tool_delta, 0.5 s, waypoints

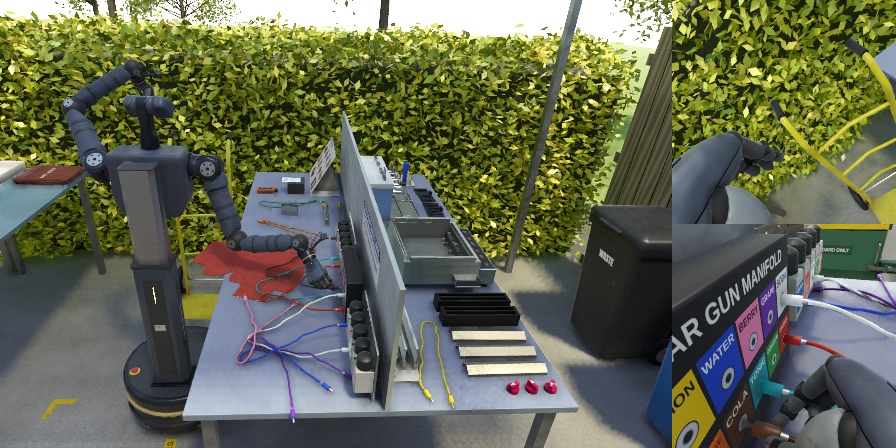R 24 1021 1463, 61 79 4, 6 0 -100, 2, tips 16 34 124, 16 57 125, 7 45 62, -10 43 56, -22 42 51. L -901 492 2194, 0 100 0, 6 0 -100, 96, tips 15 12 123, 21 -106 124, 4 -106 125, -13 -107 122, -28 -104 102. Base. Camera 1081, 2 45 89, 100 -4 0

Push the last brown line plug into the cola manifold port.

R510499507500500500498t503524491i504477490m500500500r500500500l501499501 B500500500
